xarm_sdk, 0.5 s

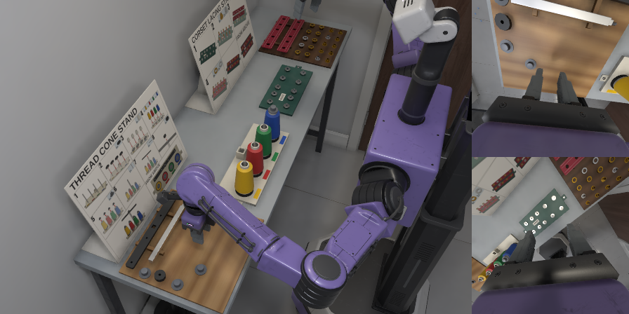R 445 -360 311, 15 -8 -99, -49 -87 0, 64. L 462 420 103, 0 -1 -100, 1 -100 1, 31. Base. Camera 124 988 1131, 26 -61 -75, -92 -39 0
right.set_servo_cartesian([445.4, -359.5, 310.6, 180.0, -9.9, -29.5])
right.set_gripper_position(580)
left.set_servo_cartesian([461.8, 420.3, 102.6, 179.4, -0.2, 0.3])
left.set_gripper_position(280)
base.move(0.0, 0.0, 0.0)

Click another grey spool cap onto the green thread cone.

right.set_servo_cartesian([445.4, -359.7, 310.5, 180.0, -9.9, -29.5])
left.set_servo_cartesian([446.4, 474.6, 74.2, 179.8, 0.0, 0.4])
